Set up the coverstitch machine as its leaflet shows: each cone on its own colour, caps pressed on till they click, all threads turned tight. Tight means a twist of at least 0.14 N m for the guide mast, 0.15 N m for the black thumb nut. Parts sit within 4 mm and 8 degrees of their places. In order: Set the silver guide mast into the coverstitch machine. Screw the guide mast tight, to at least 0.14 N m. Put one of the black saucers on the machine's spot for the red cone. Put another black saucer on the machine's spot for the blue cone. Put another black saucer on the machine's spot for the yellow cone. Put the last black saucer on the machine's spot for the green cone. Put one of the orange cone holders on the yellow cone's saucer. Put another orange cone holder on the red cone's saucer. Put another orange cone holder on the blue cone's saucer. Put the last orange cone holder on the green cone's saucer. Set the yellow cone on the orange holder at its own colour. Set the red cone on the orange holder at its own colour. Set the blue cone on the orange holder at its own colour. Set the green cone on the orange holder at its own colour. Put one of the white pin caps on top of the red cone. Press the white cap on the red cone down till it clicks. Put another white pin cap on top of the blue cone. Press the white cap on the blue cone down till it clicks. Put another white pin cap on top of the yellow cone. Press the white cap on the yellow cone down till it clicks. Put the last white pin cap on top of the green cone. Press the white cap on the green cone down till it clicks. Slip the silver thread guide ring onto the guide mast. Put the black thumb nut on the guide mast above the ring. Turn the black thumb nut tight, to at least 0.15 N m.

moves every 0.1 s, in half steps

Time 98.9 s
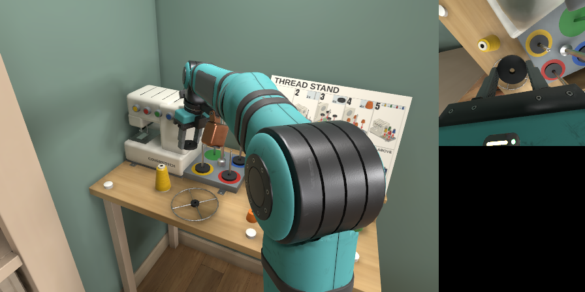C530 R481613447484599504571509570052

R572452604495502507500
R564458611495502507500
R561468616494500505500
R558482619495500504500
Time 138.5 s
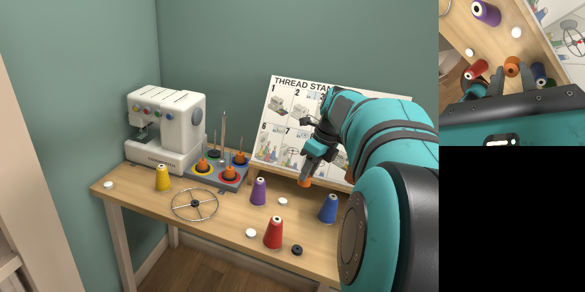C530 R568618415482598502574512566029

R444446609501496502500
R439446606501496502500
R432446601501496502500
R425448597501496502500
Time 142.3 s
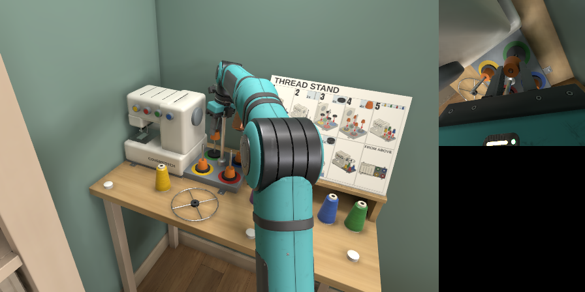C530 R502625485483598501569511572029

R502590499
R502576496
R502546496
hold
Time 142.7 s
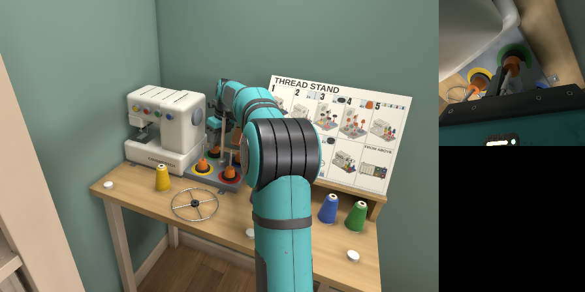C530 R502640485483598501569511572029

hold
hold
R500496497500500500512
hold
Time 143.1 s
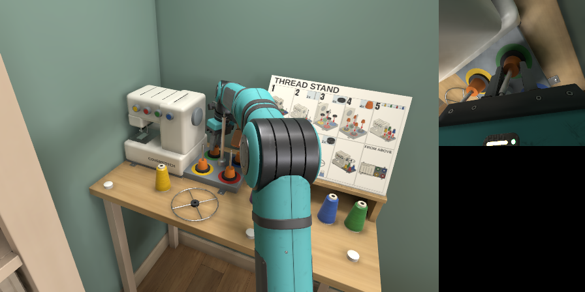C530 R502641485483599501569511572041

hold
hold
R502492499
R502468499
R502438499
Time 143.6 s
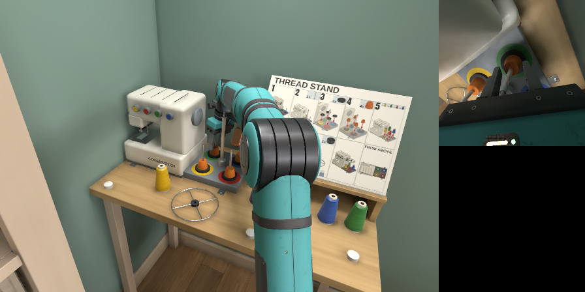C530 R502638485483599501569511572041

R500400497
R500376494
R494366484
R484372466
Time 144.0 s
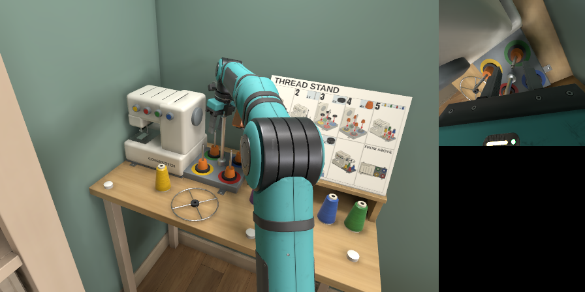C530 R501618484483599501569511572041

R466404434501500502500
R450436406504502502510
R436466386505504503500
R429484382510506505500
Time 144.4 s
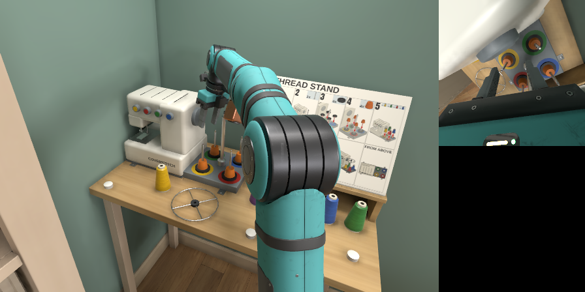C530 R492608468482598504570510571051

R423510390514506507500
R419534401518508508500
R410552414521510509500
R402558424522512510500
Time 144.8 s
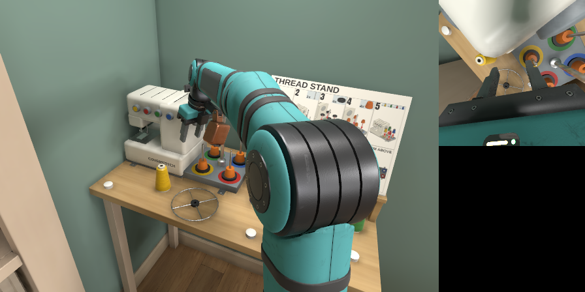C530 R478614452478596515573506568051

R397560430523512509500
R400560436523512509500
R413556446519510507500
R431548457515508505500
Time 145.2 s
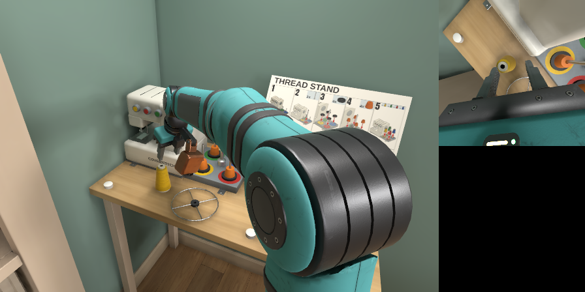C530 R461625442476592529578501563051

R458530473
hold
hold
hold
R499520498
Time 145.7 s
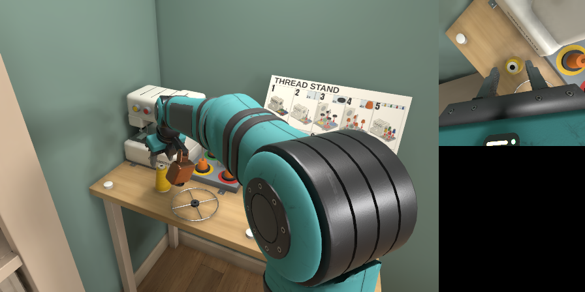C530 R457628440475591532578500562051

R499542498
R499554498
R502548499
R503530497
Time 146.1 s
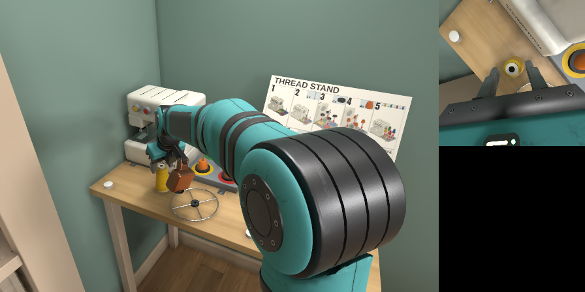C530 R457635440475592532578500562051

hold
hold
R500498497
R500498497500500500478
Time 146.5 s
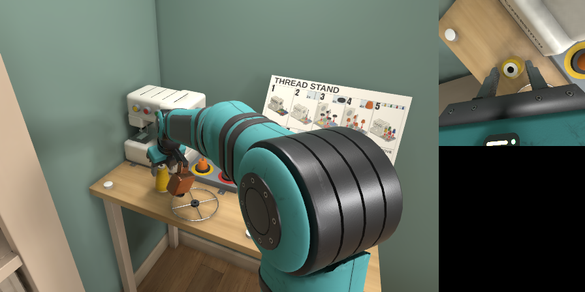C530 R457638440475591532578500562051

hold
hold
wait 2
R502496499501500502492
hold
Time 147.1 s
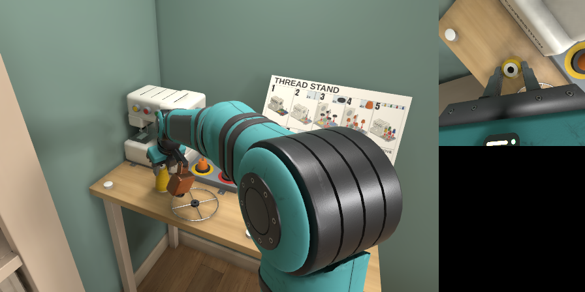C530 R457638440475591532578500562036

hold
R500496497500500500500
hold
R500488497
R502470499
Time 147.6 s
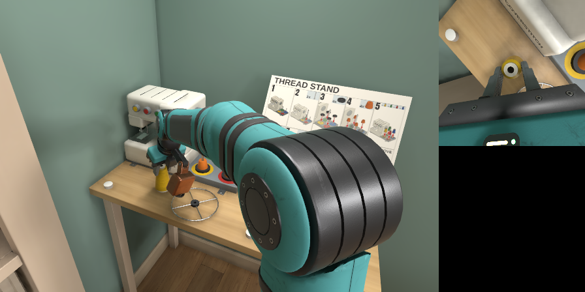C530 R457637440475591532578500562036

R511444501500502500500
R527418503500504500500
R542398509500506500500
R555388511500508500500
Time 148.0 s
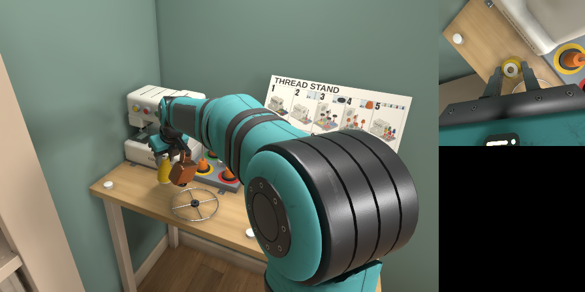C530 R461626441475591532579500561036

R561386516500510500500
R563388517500510500500
R564388522502512499500
R561386524503514500500
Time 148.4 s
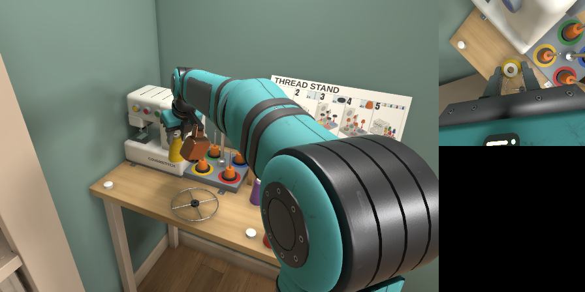C530 R471607444477592533583500556036

R563392533503516500500
R568404545501518502500
R571440558500518500500
R573488569500518500500
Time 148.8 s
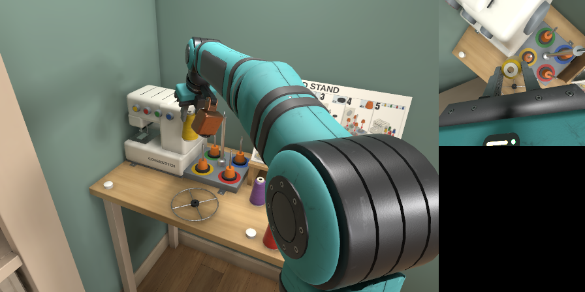C530 R482591451480591535588501548036

R561530561502514499500
R541556541502510499500
R523550517
R508530503
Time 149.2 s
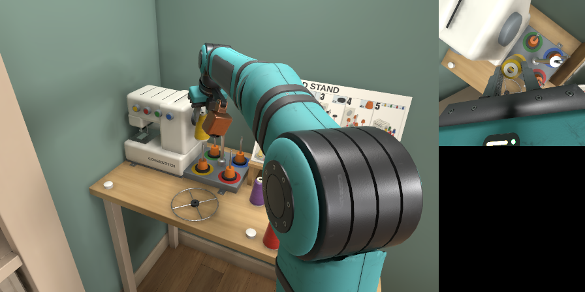C530 R490598460483591537591500542036

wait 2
R500498497
hold
R502498499
R502500499
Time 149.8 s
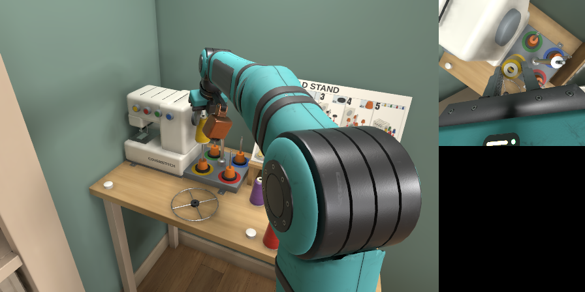C530 R491600460483591537591500541036

R502514499
R502534496
R502558496
R502578496
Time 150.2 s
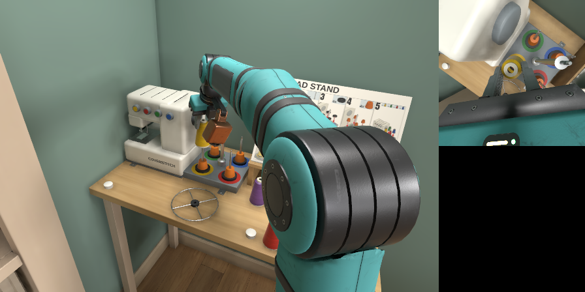C530 R491605460483591537591500541036

R500586497
R502586499
R500572497
R502556496
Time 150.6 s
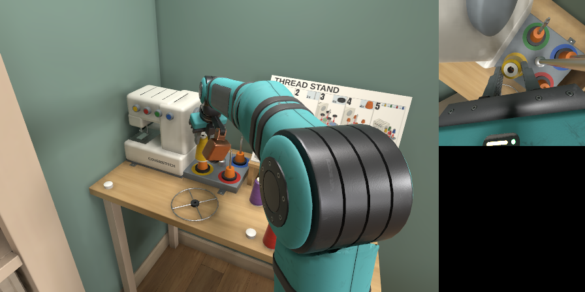C530 R491620460483591537591500541036

R502542496499500498500
R502534499
R502526499
hold
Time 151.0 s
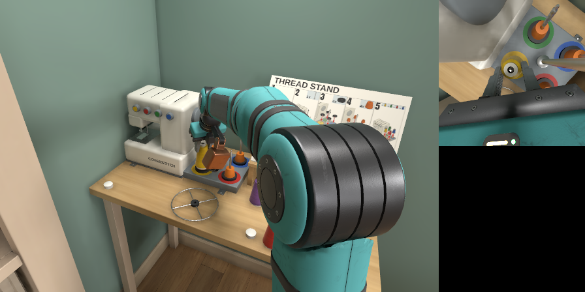C530 R491627460484592536591499541036

hold
hold
R500498497500500500511
hold
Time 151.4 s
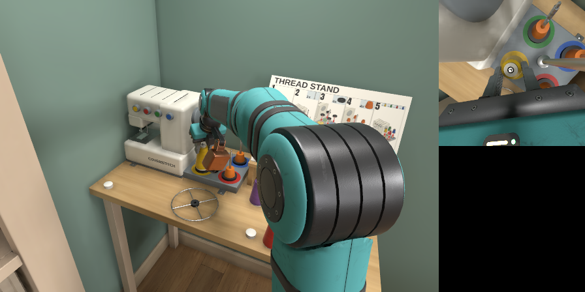C530 R491628460484592536591500541041

hold
hold
R502482499
R502456499
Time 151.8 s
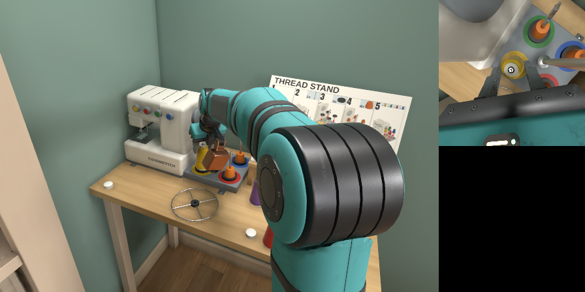C530 R491627460484592536591500541047

R506426489
R518402471
R536410447497500500500
R555440420496500498500
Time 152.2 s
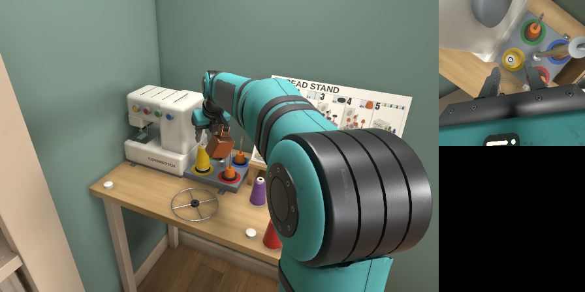C530 R494613455484592536591500541047

R570482400493502498504
R576508389493502498500
R578520385492502497500
R579526387492502497500
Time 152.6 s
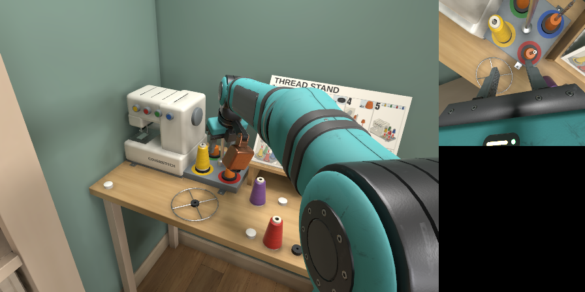C530 R507614437485594532591500541051

R578528385490502495500
R579528387490502495500
R578528385489502494500
R578528385489502496500
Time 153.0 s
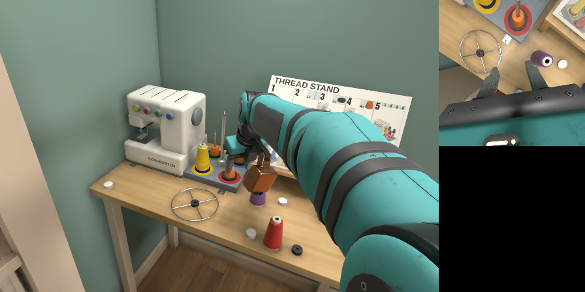C530 R520619418488595527592500540051

R578528385489502496500
R579526387490502495500
R579526387490502495500
R578526385492502497500
